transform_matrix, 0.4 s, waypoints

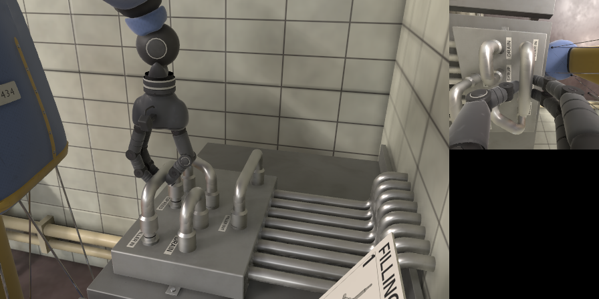R 510 -133 175, -3 1 -100, -98 19 4, 17, tips 0 -18 176, 15 22 177, -15 22 177. Camera 696 -840 550, -7 91 -40, 100 8 0
matrix: -0.192 -0.981 -0.034 0.510 -0.981 0.192 0.013 -0.133 -0.006 0.036 -0.999 0.175; gripper: 0.017; thumb: 0.000 -0.018 0.176; index: 0.015 0.022 0.177; middle: -0.015 0.022 0.177

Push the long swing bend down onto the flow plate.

matrix: -0.192 -0.981 -0.034 0.511 -0.981 0.192 0.014 -0.133 -0.007 0.036 -0.999 0.154; gripper: 0.003; thumb: 0.000 0.010 0.162; index: 0.015 -0.003 0.166; middle: -0.015 -0.004 0.167
